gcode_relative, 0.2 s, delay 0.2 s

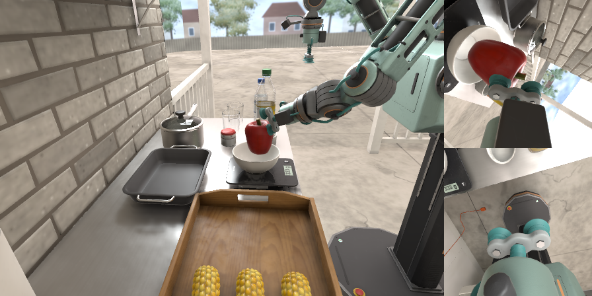R 458 -17 318, 0 0 -100, 0 -100 0, 40. L 606 293 208, 74 -48 -47, 39 -25 88, 0. Camera 630 982 467, 13 -89 -44, -99 -13 -4

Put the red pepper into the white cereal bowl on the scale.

T2 G91 G1 X2.2 Y-10.4 Z-0.2
